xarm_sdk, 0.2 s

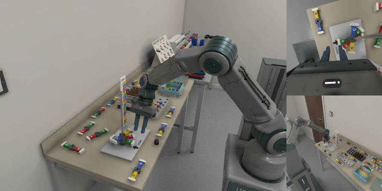R 86 -521 909, 34 -6 -94, -15 -99 1, 28. Base. Camera 815 -222 1491, -83 -32 -46, -37 93 2
arm.set_servo_cartesian([85.9, -521.3, 909.1, 179.5, -20.0, -8.5])
arm.set_gripper_position(215)
base.move(0.0, 0.0, 0.0)

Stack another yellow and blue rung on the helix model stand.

arm.set_servo_cartesian([127.1, -486.7, 904.4, 180.2, -19.9, -2.5])
base.move(-0.1, 0.0, 0.0)
